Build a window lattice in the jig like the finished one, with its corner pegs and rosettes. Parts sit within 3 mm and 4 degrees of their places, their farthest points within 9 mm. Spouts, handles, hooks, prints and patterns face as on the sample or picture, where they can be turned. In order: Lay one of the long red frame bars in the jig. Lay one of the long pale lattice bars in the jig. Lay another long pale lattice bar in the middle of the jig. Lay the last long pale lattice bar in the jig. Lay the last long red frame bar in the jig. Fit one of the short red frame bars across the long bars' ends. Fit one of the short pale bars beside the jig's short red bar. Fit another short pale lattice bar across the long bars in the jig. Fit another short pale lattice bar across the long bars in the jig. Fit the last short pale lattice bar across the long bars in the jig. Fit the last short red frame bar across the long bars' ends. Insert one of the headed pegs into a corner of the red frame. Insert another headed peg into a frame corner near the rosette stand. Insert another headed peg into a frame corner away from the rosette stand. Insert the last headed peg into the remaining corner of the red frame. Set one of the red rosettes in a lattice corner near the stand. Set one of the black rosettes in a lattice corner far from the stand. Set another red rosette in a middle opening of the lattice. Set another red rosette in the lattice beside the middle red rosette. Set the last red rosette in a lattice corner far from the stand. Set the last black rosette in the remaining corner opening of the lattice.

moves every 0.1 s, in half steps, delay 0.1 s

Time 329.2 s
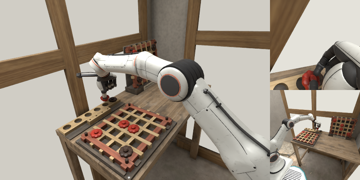C526 R451613455499600506488493599004t524548655i525583657m509562593r486558584l469558575e534539342

R590494441499500502500i501497499l501499501
R593500441499500502500t501504498i501496498m500500501
R592498442m500500499r500500499l501501499
R592498442497500501500t501505498i501495498m500500497r500501497l500501498
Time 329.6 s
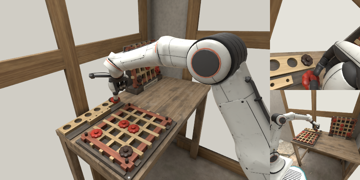C526 R470611442496600507488492599004t524548655i526583657m509563594r486559584l470558576e549524328

R590498441m500501497
R593500441t500506498m500501497r500501497l500501498
R592500442498500499500i500494497m500501498r500501498
R592498442497500501500
